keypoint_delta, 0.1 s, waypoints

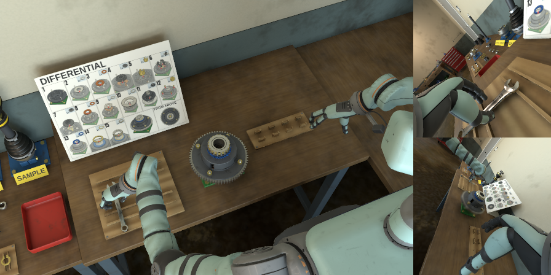R 335 964 620, 0 100 0, -97 0 24, 81, tips 13 -8 104, 18 86 105, 4 86 105. L -292 1147 474, -7 100 0, 92 7 38, 25, tips 13 -21 104, 17 -57 105, 3 -60 105. Base. Camera 1180, -1 85 52, 100 1 0

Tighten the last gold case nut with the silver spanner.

R499500500497500502505500499t500500501i501499500m500500500 L500501500504501503496501499t500501500i500499500m500501500 B500500500
